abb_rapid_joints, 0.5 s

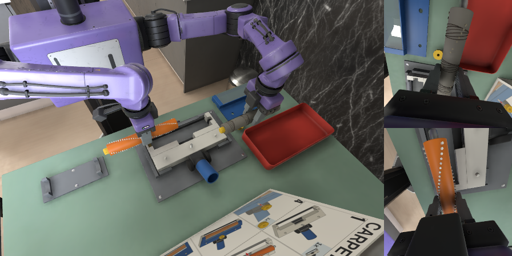R joints 127 6 72 95 99 91 140, 397 66 87, -1 -1 -100, 100 3 -1, 34. L joints 112 71 83 97 -34 -130 -15, 487 391 107, -1 -1 -100, 100 3 -1, 34. Torso joints 599. Base. Camera 728 26 599, -48 29 -83, 46 89 5
T_ROB_R: MoveAbsJ [126.6,6.2,71.7,95.3,99.5,91.2,139.5], vmax, fine, tool0;
T_ROB_R: g_MoveTo 33.7;
T_ROB_L: MoveAbsJ [111.7,71.0,83.4,96.8,-33.9,-129.5,-15.2], vmax, fine, tool0;
T_ROB_L: g_MoveTo 33.7;
Set_torso [599.5];
Set_base [0.0,0.0,0.0];

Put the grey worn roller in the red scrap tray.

T_ROB_R: MoveAbsJ [121.7,-16.6,72.8,69.4,100.3,94.5,137.2], vmax, fine, tool0;
T_ROB_R: g_MoveTo 0.0;
T_ROB_L: MoveAbsJ [104.2,65.9,89.2,69.9,-41.4,-130.3,-37.0], vmax, fine, tool0;
T_ROB_L: g_MoveTo 23.7;
Set_torso [601.4];
